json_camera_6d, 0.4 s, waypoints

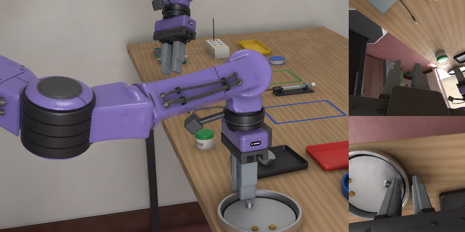R 123 127 1027, 4 92 38, -29 -35 89, 22. L -7 -114 1388, -8 98 -20, 78 -6 -62, 22. Camera 534, -4 -93 -38
{"right": {"position": [0.123, 0.127, 1.027], "rotation": [-0.957, 0.145, -0.251, -0.287, -0.352, 0.891], "gripper": 0.022}, "left": {"position": [-0.007, -0.114, 1.388], "rotation": [0.623, 0.202, 0.756, 0.779, -0.063, -0.624], "gripper": 0.022}}

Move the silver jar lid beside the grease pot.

{"right": {"position": [0.123, 0.131, 1.028], "rotation": [-0.957, 0.147, -0.250, -0.287, -0.351, 0.891], "gripper": 0.022}, "left": {"position": [-0.007, -0.114, 1.388], "rotation": [0.623, 0.202, 0.756, 0.778, -0.063, -0.625], "gripper": 0.022}}
